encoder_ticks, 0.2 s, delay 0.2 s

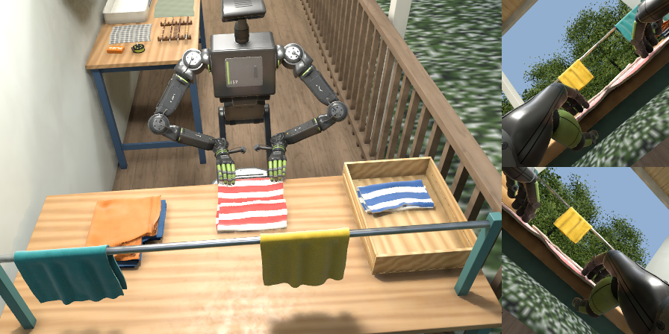R joints 44 36 -105 107 -58 -82 106, 460 -87 791, 81 3 -58, 56 18 81, 45, tips 15 17 125, 21 77 125, 4 77 126, -12 77 122, -27 78 109. L joints 43 39 -104 109 -59 -79 108, 457 99 792, 81 -6 -59, -57 18 -80, 44, tips 15 -18 124, 21 -77 125, 4 -77 125, -13 -77 122, -28 -78 109. Torso joints 391. Base. Camera 1867 -48 2119, -75 3 -66, 6 100 -3
2546,2458,853,3266,1391,1119,3258,45,15,17,125,21,77,125,4,77,126,-12,77,122,-27,78,109,2539,2493,864,3286,1381,1150,3275,44,15,-18,124,21,-77,125,4,-77,125,-13,-77,122,-28,-78,109,391,0,0,2048

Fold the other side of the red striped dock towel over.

2543,2456,853,3258,1388,1122,3264,44,15,17,125,21,76,126,4,76,126,-12,77,122,-27,79,109,2535,2490,864,3276,1377,1152,3282,44,15,-18,124,21,-76,125,4,-76,125,-13,-77,122,-28,-78,109,391,0,0,2048
